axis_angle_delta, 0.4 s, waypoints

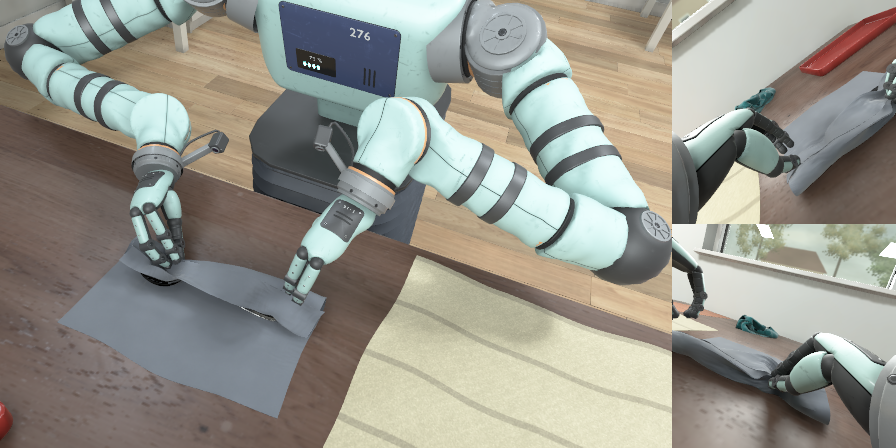R 501 -70 26, 40 58 -71, 87 0 50, 0, tips 13 30 106, 17 41 105, 3 43 107. L 497 102 62, 15 -24 -96, -99 1 -16, 12, tips 13 -27 104, 18 -51 105, 4 -52 105. Base. Camera 839 237 519, -69 -20 -70, -37 92 9

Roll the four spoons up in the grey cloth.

right position: 0.0 0.0 -0.1; rotation: -0.19 0.94 -0.29 0.1; thumb: 0.1 1.5 -0.5; index: 0.0 -0.8 -0.3; middle: 0.0 -0.7 -0.3
left position: 0.3 1.2 0.3; rotation: 0.74 0.67 0.09 9.7; gripper: 1.4; thumb: 0.0 0.0 0.0; index: 0.0 -0.1 0.0; middle: 0.0 -0.1 0.0
base: 0.0 0.0 0.0
